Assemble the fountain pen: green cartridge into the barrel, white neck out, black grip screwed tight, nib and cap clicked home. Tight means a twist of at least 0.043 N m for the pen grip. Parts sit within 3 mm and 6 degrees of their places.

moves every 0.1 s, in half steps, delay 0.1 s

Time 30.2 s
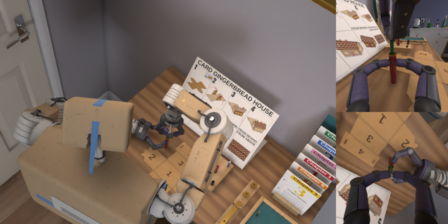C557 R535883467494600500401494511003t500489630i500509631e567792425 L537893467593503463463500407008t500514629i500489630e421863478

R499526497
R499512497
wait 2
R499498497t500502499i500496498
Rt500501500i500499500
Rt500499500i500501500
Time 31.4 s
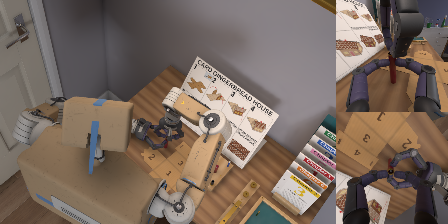C557 R534888467494600500401494511015t500482630i500514630e567796426 L537893467593503463463500407008t500514629i500489630e421863478

hold
hold
hold
hold
R501494498
R501486498
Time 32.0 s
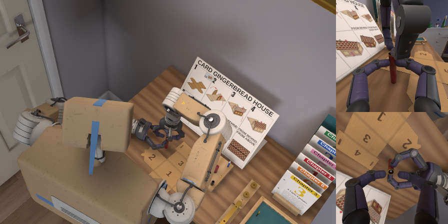C557 R534888467494600500401494511024t500479630i500520631e567796426 L537893467593503463463500407008t500514629i500489630e421863478

R503476495
R516474480501492498500
R532478464501480498500
R551486450501472498500
R561494440501468498500 Lt500487493i500522483
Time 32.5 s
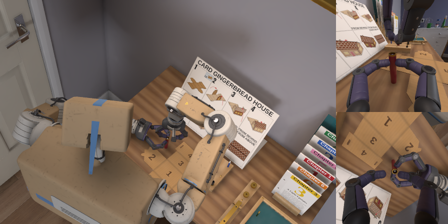C557 R538883463495600501400495504024t500479630i500520631e572792422 L537893467593503463463500407008t500514629i500489630e421863478

R564494435499466497500e557482452
R564494435498466499500e548480451
R566496436498464499500
R564496435499464497500
R565496433499464497500
